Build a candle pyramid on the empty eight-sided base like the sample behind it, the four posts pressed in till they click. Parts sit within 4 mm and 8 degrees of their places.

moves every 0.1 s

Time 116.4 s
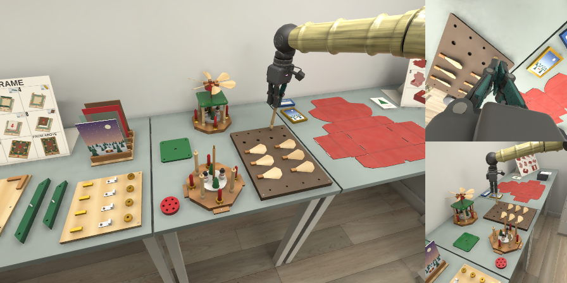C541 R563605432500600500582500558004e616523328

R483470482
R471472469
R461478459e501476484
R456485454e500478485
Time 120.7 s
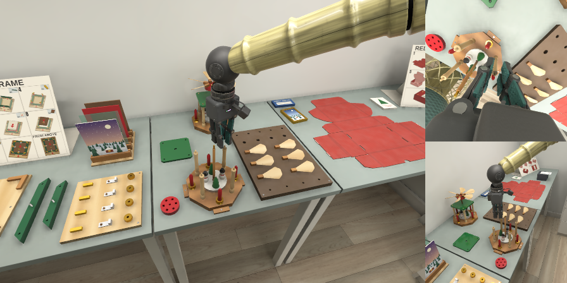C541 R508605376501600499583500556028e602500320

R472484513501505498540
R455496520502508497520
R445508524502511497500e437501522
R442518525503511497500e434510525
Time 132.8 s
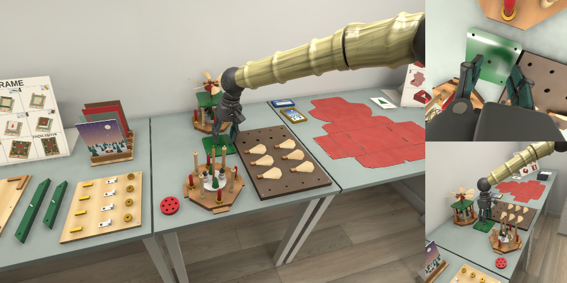C541 R512632410492600498597509523061e595521336

R469499493504500485500
R466501492504500483500e436480503
R470502493503500487500
R479504495502500492500
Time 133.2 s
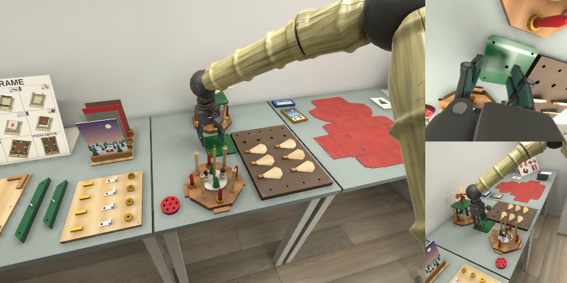C541 R500632407512599502597488523061e572513338

R489504497
R493503498
hold
R498501500
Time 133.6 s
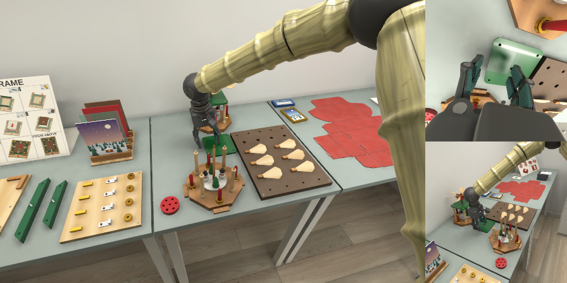C541 R497633406514599503596486523061e566513338

hold
hold
hold
R502508501
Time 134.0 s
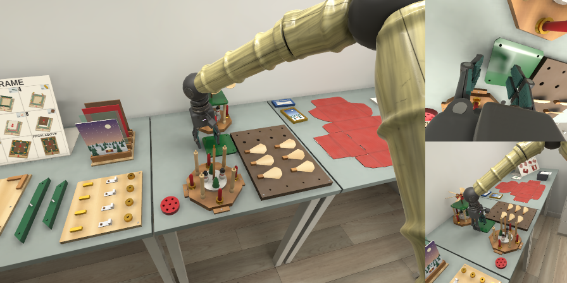C541 R496634406514599503596486523061e566513338

R505515502
R508514502500499500500
R510507502e508505502
R509502502e509503501
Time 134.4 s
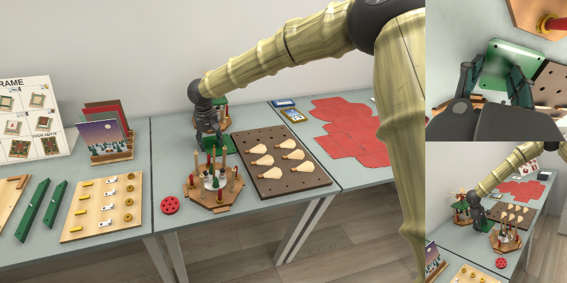C541 R500639407513599503596486523061e568515340

R507500502
hold
R501500500
hold
hold
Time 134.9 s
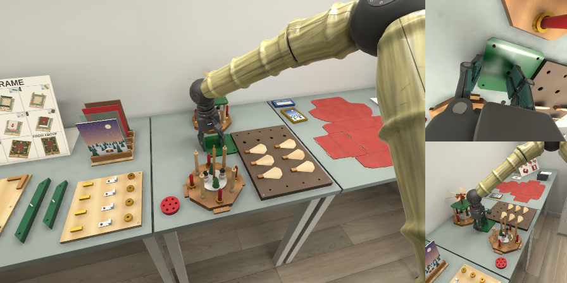C541 R501639408513599503596486523061e569516340

R502492500
R504485501
R505480501
R506481501
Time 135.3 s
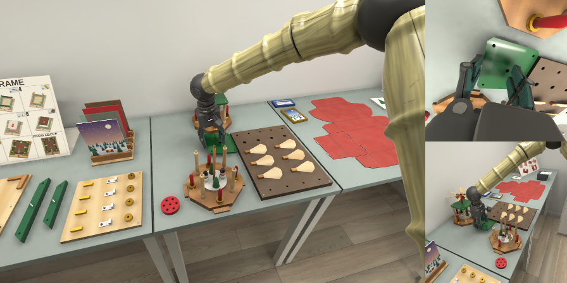C541 R502634408513599503596487523062e571513338

R507482501500500499500e507492494
R508482501e508493494
R510482502e508492494
R511483502e508492494
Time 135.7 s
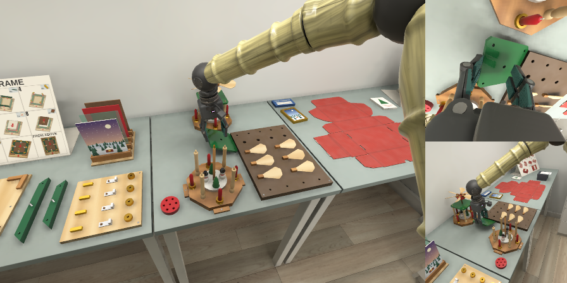C541 R504625408513599503596487523062e574509335

R512485503
R513486503
R515486503
R516487503
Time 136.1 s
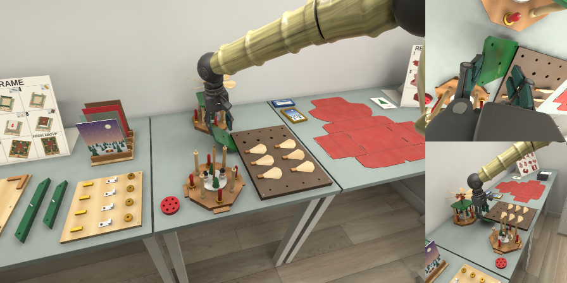C541 R509618409513599503596487523061e578506333

R516489504
R517491504
R518492504
R518494504e513499496
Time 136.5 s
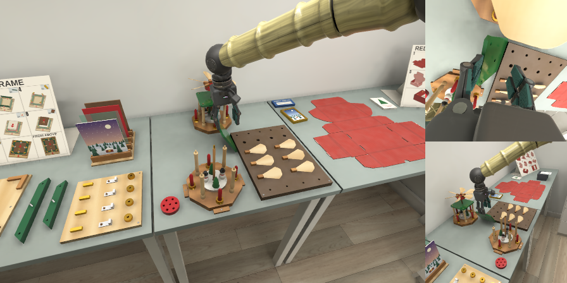C541 R515613411513599503596487523061e582504330

R519495505
R520497505
R518499504
R514501503
